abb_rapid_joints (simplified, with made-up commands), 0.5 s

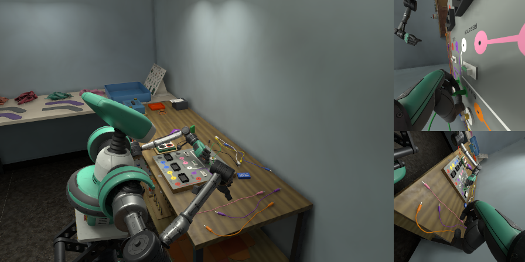R joints 85 98 -47 124 125 -68 -65, 433 -292 1006, 43 -4 -90, 9 100 0, 13, tips 17 27 106, 17 67 107, 6 43 74, -10 40 66, -21 39 60. L joints 49 44 -21 89 99 -72 -118, 620 204 843, 69 -33 -64, 42 91 0, 0, tips 16 -36 104, 18 -58 108, 6 -45 63, -10 -43 55, -22 -42 50. Torso joints 149. Base. Camera -35 -1048 1667, 38 83 -41, 91 -41 0
T_ROB_R: MoveAbsJ [85.3,98.1,-47.4,123.5,124.8,-68.1,-65.3], v10, fine, tool0;
T_ROB_R: g_MoveTo 12.7;
T_ROB_R: Set_thumb [17.5,27.4,106.3];
T_ROB_R: Set_index [17.3,67.0,107.3];
T_ROB_R: Set_middle [6.3,43.0,74.4];
T_ROB_R: Set_ring [-9.6,40.4,66.2];
T_ROB_R: Set_little [-21.0,38.8,59.6];
T_ROB_L: MoveAbsJ [49.1,44.3,-20.7,89.0,98.9,-72.3,-117.6], v10, fine, tool0;
T_ROB_L: g_MoveTo 0.3;
T_ROB_L: Set_thumb [15.8,-36.2,104.3];
T_ROB_L: Set_index [18.3,-57.8,107.9];
T_ROB_L: Set_middle [6.4,-45.4,62.8];
T_ROB_L: Set_ring [-10.0,-42.8,55.4];
T_ROB_L: Set_little [-21.8,-41.9,50.3];
Set_torso [148.7];
Set_base [0.0,0.0,0.0];

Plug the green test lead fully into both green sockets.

T_ROB_R: MoveAbsJ [81.7,89.3,-47.7,122.4,115.2,-69.7,-46.3], v100, fine, tool0;
T_ROB_R: g_MoveTo 13.1;
T_ROB_R: Set_thumb [17.9,26.7,106.5];
T_ROB_R: Set_index [17.0,67.0,107.3];
T_ROB_R: Set_middle [6.3,43.1,74.6];
T_ROB_R: Set_little [-20.8,38.8,59.6];
T_ROB_L: MoveAbsJ [49.4,44.5,-20.8,89.6,98.5,-72.6,-116.8], v10, fine, tool0;
T_ROB_L: g_MoveTo 5.9;
T_ROB_L: Set_thumb [15.7,-31.9,105.4];
T_ROB_L: Set_index [18.1,-61.5,107.8];
T_ROB_L: Set_middle [6.3,-45.4,62.3];
T_ROB_L: Set_ring [-10.1,-43.0,55.1];
T_ROB_L: Set_little [-22.3,-42.6,50.5];
